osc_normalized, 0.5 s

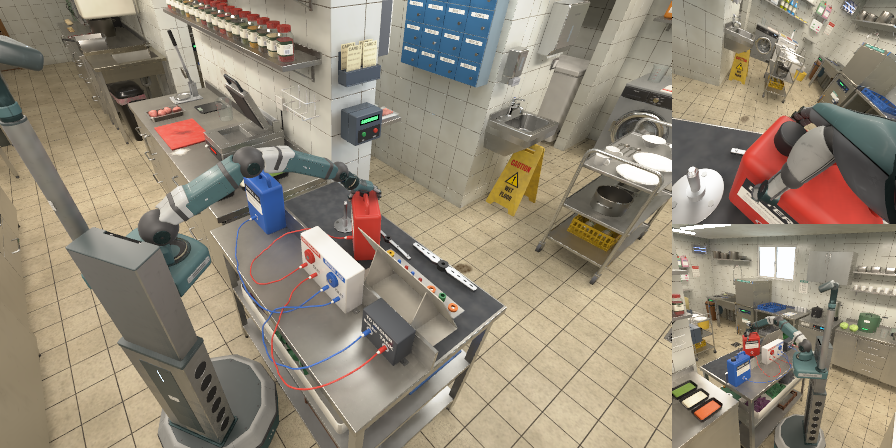R 675 -484 233, 26 10 -96, 51 -86 5, 96, tips 18 -8 123, 22 115 117, 5 112 123. Base. Camera -556 -802 1138, 73 26 -64, 34 -94 1

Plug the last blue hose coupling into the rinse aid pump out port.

[-0.004, 0.002, -0.001, 0.000, 0.000, 0.000, -0.92, 0.010, -0.001, -0.001, 0.000, 0.000, 0.000, 0.000, 0.000, 0.000, -0.001, 0.000, 0.000]
